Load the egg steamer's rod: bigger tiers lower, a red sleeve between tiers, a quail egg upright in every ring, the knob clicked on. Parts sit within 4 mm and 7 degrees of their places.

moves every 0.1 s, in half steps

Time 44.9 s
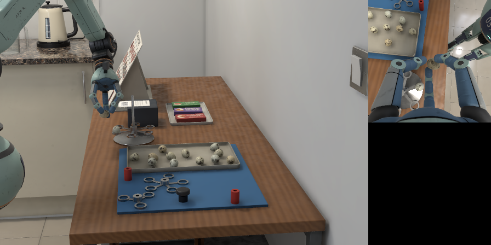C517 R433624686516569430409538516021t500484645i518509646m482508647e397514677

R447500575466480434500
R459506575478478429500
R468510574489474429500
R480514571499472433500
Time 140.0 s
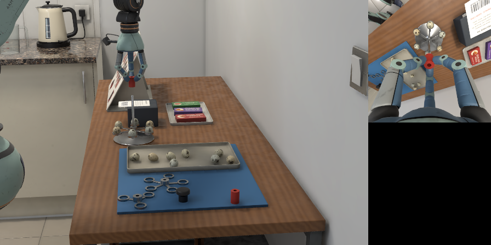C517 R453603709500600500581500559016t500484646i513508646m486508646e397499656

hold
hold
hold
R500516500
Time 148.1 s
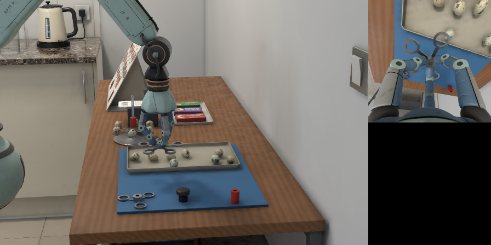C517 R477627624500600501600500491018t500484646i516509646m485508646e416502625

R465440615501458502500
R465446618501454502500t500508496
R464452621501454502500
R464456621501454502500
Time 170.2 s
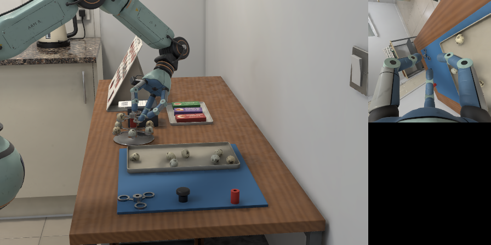C517 R466617652460564435575564518037t500473647i523513646m477513647e426529660

R554518481538560474500
R552522482537560472500
R552528485536560471500
R549534488535558469500
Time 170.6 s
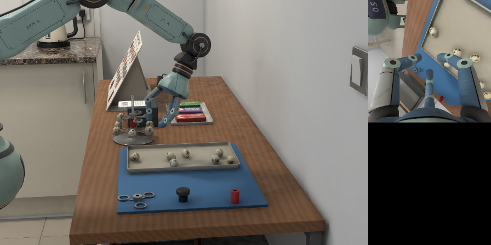C517 R476622649455584470588547498037t500473647i523513646m477513647e432527646

R545542493534556467500
R539548495532552468500
R528552499529546471500
R515552502522538475500
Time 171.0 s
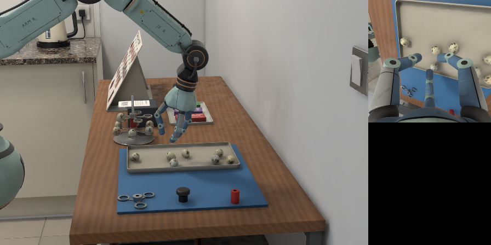C517 R486634649474596509591528468037t500473647i523513646m477513647e433523635

R502546503514524484500
R496536505506512491500
R495520503502504496500
R497506502
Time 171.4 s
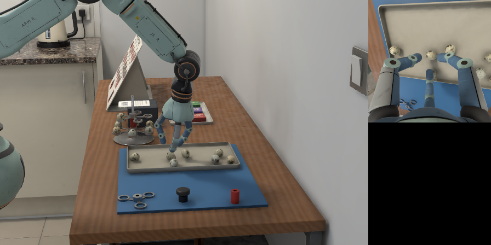C517 R486640650481597516589524461037t500473647i523513646m477513647e433523633

hold
hold
hold
R491512505500498500500
R482524509
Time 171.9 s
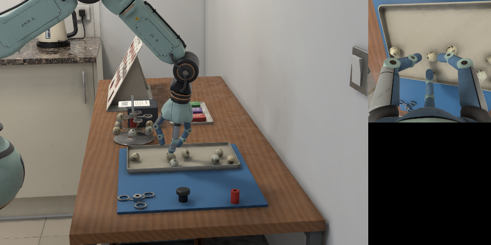C517 R484642651481597516589524462037t500473647i523513646m477513647e433523634

R480528510500498500500
R486526508
R491524505
R497522502
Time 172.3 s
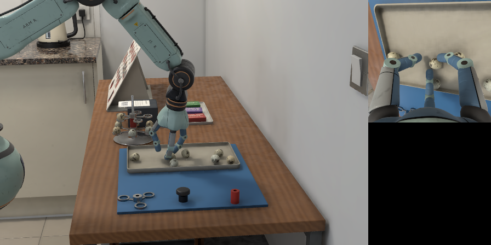C517 R482648652480597516590524463037t500473647i523513646m477513647e434525635

R500512500
R500504500t500506500i495497500m505497500
R500500500t500503500i498499500m502499500
R500498500t500504499i495497499m505497499
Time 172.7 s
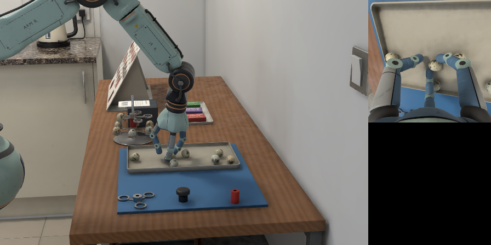C517 R482649652480597516590524463031t500477647i520512647m479512647e434526635

Rt500505500i496498500m504498500
Ri496498500m504498500
Rt500504500i501501500m499501500
Rt500501500i498499499m503499499
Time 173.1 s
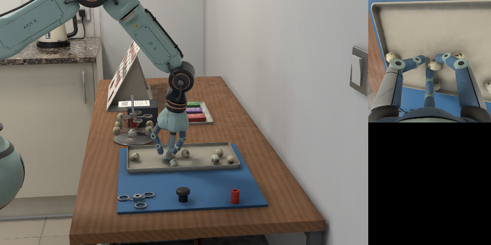C517 R482648652480597516590524463026t500482646i519511647m480511647e434526635

Rt500502499i495498498m506497498
R500498500m506497498
R500492500i494498498
R500486500
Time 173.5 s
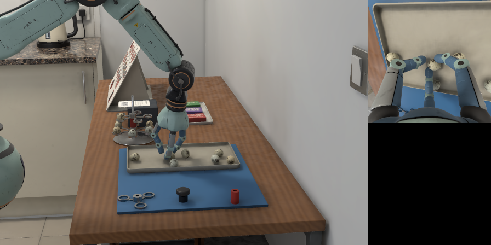C517 R482647652480597516590524463023t500483646i518509646m481509647e434525635

R500484500
R500484500
hold
hold
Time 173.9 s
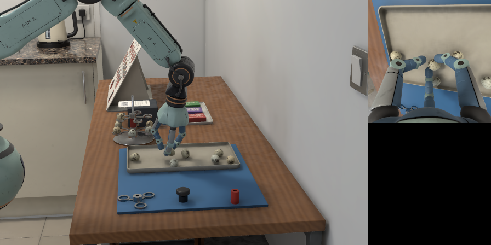C517 R482645652480597516590524463023t500483646i518509646m481509647e433523635

R500500500
hold
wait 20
R498482501498494501500
R495462503497484502500
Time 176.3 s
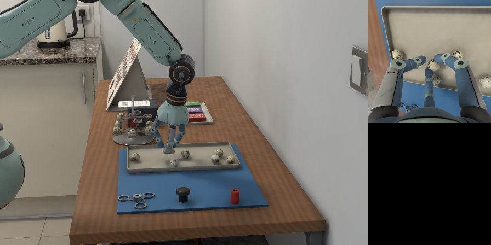C517 R482643652480597515590524464023t500483646i518509646m481509647e432523635

R480448510494470506500
R466446517487456510500
R452446525482442513500
R439450531482432516500
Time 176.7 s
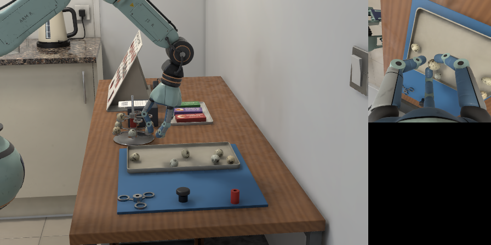C517 R475632655471596499596528492023t500483646i518509646m481509647e427517640

R437456534480428517500
R436462537477426516500
R440470539476428515500
R441474541476428515500
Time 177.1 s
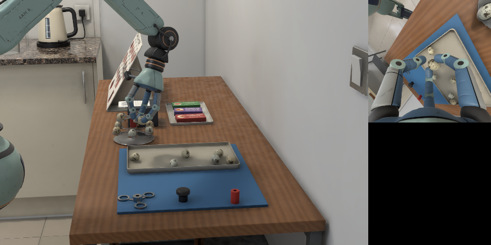C517 R460622663471588463580543541023t500483646i518509646m481509647e419514652

R443476545476428515500
R444478546475428513500
R446482545474428511500
R447484547474430511500
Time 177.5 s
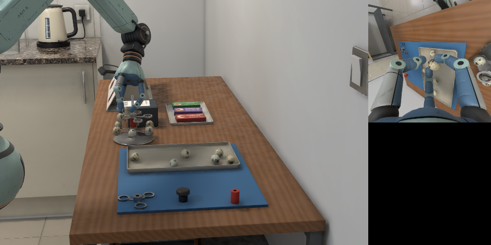C517 R449617673491577437545560566023t500483646i518509646m481509647e409513665

R449484550473430510500
R448486553472430508500
R450488557470430504500
R454492559469430503500
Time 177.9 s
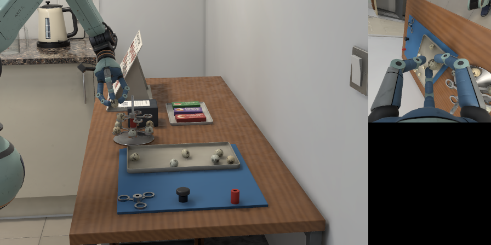C517 R440614683520564426510574566023t500483646i518509646m481509647e396513677

R457494564469430503500
R462496568469432500500
R469500571470434497500
R476506571471436495500
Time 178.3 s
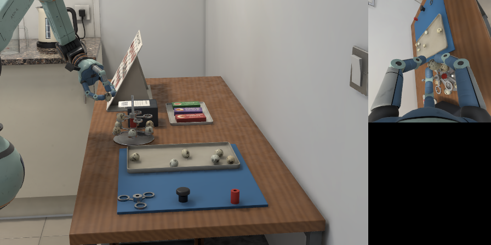C517 R433613701562544435478589540023t500483646i518509646m481509647e383517687

R489514566475444494500
R502522557481454493500
R516530542484460493500
R525536525487466494500
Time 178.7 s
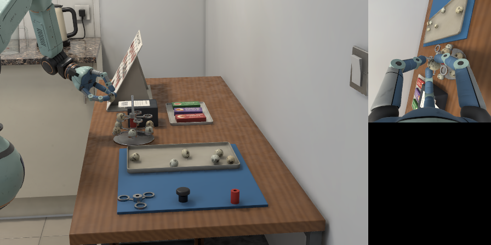C517 R435617712583532454473595518023t500483646i518509646m481509647e377524694

R528536507491478496500
R526532496496488498500
R516518495
R505506497500498500500
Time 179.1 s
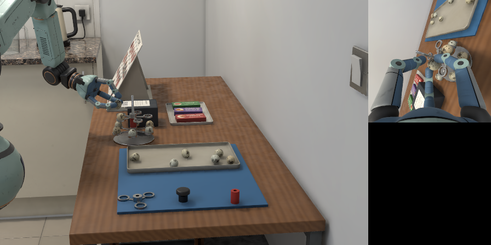C517 R439623713587530460473595513023t500483646i518509646m481509647e379528696

R499500498
hold
hold
hold
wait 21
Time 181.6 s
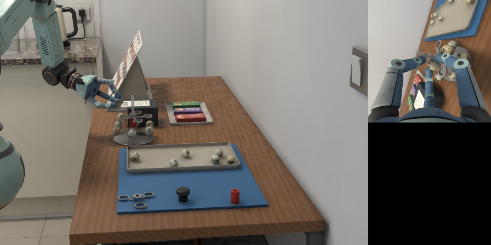C517 R439623712587530460473595512023t500483646i518509646m481509647e379528696

R504508507
R507518515500502500500
R508524516502504499500
R508524514
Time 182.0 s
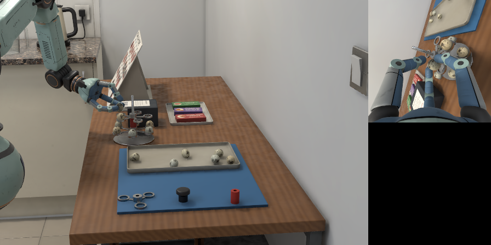C517 R441627715586530459474596513023t500483646i518509646m481509647e380532698

R505520509501502502500
R502516503501500502500
R501514502
R500514500
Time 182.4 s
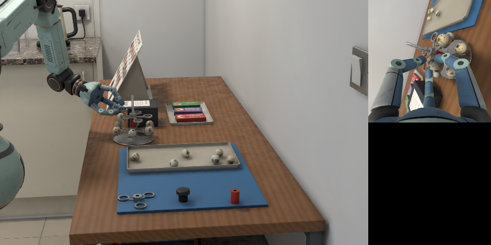C517 R441630716586530459473595514023t500483646i518509646m481509647e381536700

hold
R500502500
Rt500497500i498501499m502500499
Rt500492501i503503500m497503500
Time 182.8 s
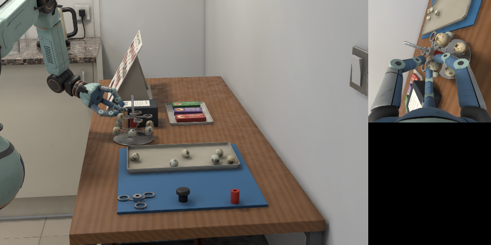C517 R441631716586530459473595514024t500482646i519509646m481509647e381536700

Rt500489501i506505500m494505500
Rt500491501i506505500m494505500
hold
hold
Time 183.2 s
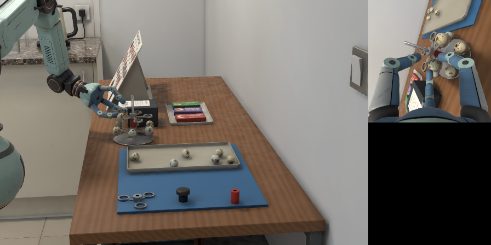C517 R441631716586530459473595514042t500471647i525514646m475514647e381536700

Rm500501500
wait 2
R498502489499496498500
R495506477500488496500
R490506469499472491500
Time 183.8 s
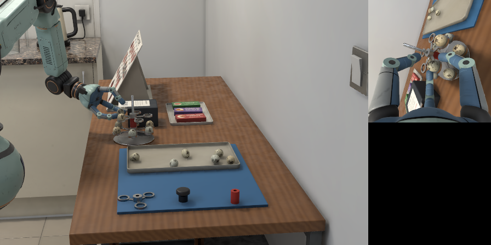C517 R441631714588529462474596512042t500471647i525514646m475515647e381536700

R487502463499460487500
R486502459498454482500
R493502458498452482500
R500502455498450482500
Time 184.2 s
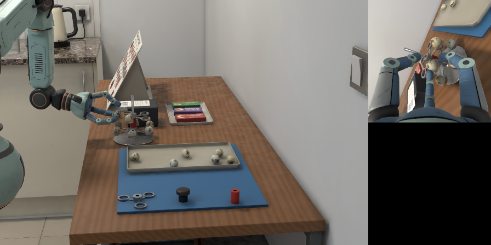C517 R438632706598517494483598504042t500471647i525514646m475515647e380535700

R505502455499450484500
R508502460498456485500
R508500467499464487500
R491496475499476491500
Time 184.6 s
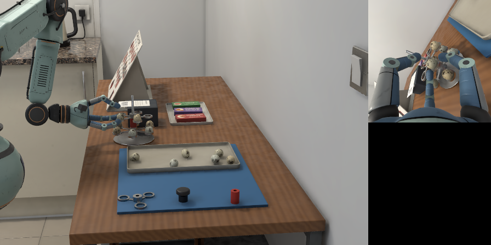C517 R439632699597508523492600499042t500471647i525514646m475515647e391543699

R469490479t500501500
R446482481502508496500t500504499i496498499m504497499
R437478478506524494500t500502500i498499500m502499500
R440474476509538495500t500504499i496498499m504497499
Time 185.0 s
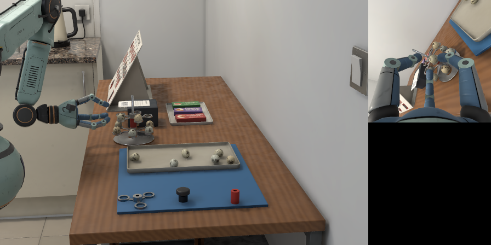C517 R429628694597503523497600500037t500474646i523513646m477514646e381544703

R453470473510546494500t500499500i500500501m499500500
R466466472512548493500
R481468469513548494500
R496470470515548493500
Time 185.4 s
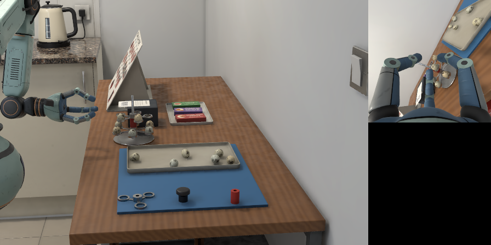C517 R422622688600498495502600508037t500473646i523513647m477513646e368537703

R509470469516550492500
R522470467518556491500
R534472467521560492500
R545476470524564490500
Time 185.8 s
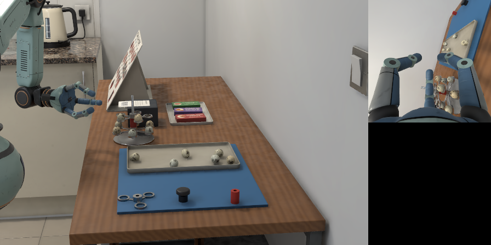C517 R424615680590496456513598518038t500473646i523514647m476514646e375531699

R552480470527568486500
R556484473527568486500
R557488474528568485500
R558490476529568482500
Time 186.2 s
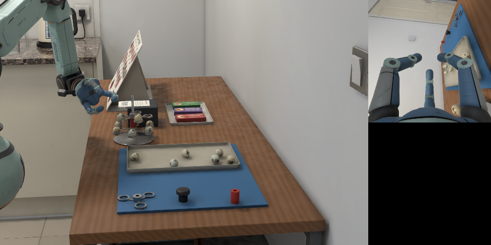C517 R436611671551503414537589525038t500473646i523514647m476514646e393530692

R559494478528566480500
R559496478530564479500
R561498477529564478500
R559500478529564478500
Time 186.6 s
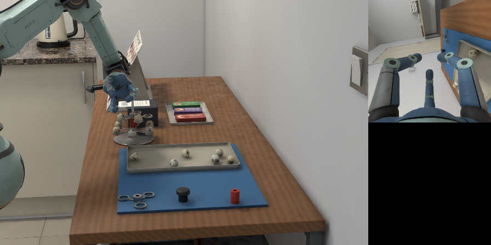C517 R446610666511517402559578520038t500473646i523514647m476514646e410532682

R557502479528564476500
R557502479529564475500
R559504478528564473500
R558508476528564473500
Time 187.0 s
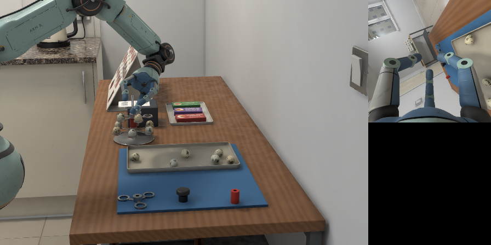C517 R459611661465543417580560498038t500473646i523514647m476514646e423536670

R556510477527564472500
R555512478527564472500
R555514478527564472500
R557516479526564470500
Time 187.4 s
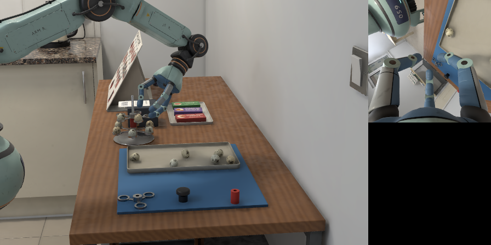C517 R470615656444567450583546468038t500473646i523514647m476514646e433537655

R556520480526564470500
R554524481526564470500
R556528480526566470500
R557532481526566470500
